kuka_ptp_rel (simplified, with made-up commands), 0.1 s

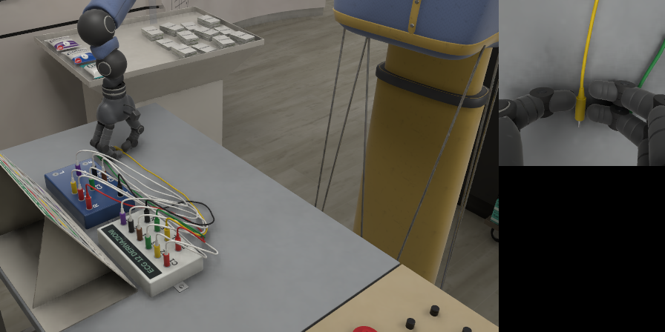R joints 42 68 -68 99 -70 -20 113, 591 -540 1, 0 0 -100, 100 2 0, 12, tips 0 -18 158, 15 17 159, -15 17 159. Torso joints 927. Base. Camera 1382 607 836, -64 -55 -54, -67 75 3

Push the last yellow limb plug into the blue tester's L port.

GRIP(6.0)
SET_thumb({thumb_x 0.0, thumb_y 1.0, thumb_z 0.2})
SET_index({index_x 0.0, index_y -1.4, index_z 0.1})
SET_middle({middle_x 0.0, middle_y -1.4, middle_z 0.1})
